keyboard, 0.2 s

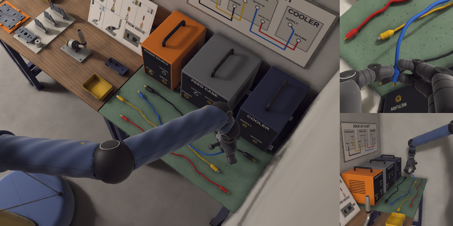R 241 1360 488, 11 99 3, -30 0 95, 6, tips 0 -16 158, 15 12 161, -15 14 160. Base. Camera 2281, -1 90 45, 100 1 0

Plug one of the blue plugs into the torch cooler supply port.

> r9 q8 x6 thumb 0 -1 0 index 0 1 0 middle 0 1 0
